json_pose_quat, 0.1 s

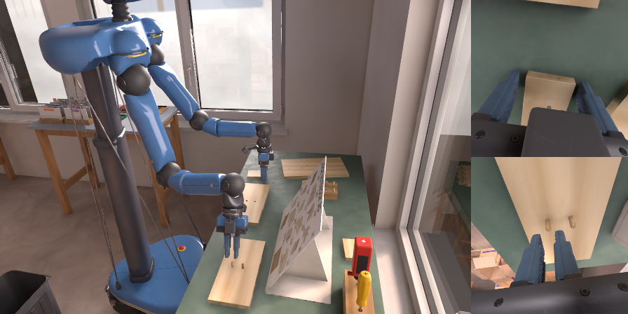R 368 -583 867, -10 -38 -92, 97 -26 0, 17. L 558 -6 815, 0 -1 -100, -19 -98 1, 78. Base. Camera 363 -1434 1648, 4 89 -46, 100 -7 -6
{"right": {"position": [0.368, -0.583, 0.867], "rotation": [0.121, 0.777, 0.598, -0.158], "gripper": 0.017}, "left": {"position": [0.558, -0.006, 0.815], "rotation": [0.003, 0.996, -0.094, -0.001], "gripper": 0.078}, "base": [0.000, 0.000, 0.000]}

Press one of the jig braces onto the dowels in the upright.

{"right": {"rotation": [0.122, 0.776, 0.598, -0.158]}, "left": {"position": [0.557, -0.006, 0.814], "gripper": 0.038}}
